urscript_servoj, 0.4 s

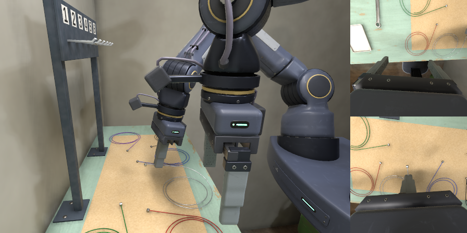R joints 2 49 31 98 -60 50 -137, 508 -48 61, 20 6 -98, 32 -95 1, 0. L joints -13 20 0 108 -23 59 26, 413 167 159, 0 0 -100, 0 -100 0, 110. Torso joints 505. Camera 484 411 333, -3 -95 -30, -100 2 3
servoj([0.0315, 0.8523, 0.5437, 1.7053, -1.0532, 0.8795, -2.3858]) # right
rq_move(255) # right
servoj([-0.2343, 0.3412, -0.0010, 1.8844, -0.3972, 1.0367, 0.4581]) # left
rq_move(0) # left
set_torso([0.505])

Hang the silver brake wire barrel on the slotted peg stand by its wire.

servoj([-0.0841, 0.5202, 0.4443, 2.0908, -1.5385, 0.5529, -1.7695]) # right
servoj([-0.2340, 0.3435, -0.0016, 1.8846, -0.3984, 1.0339, 0.4588]) # left
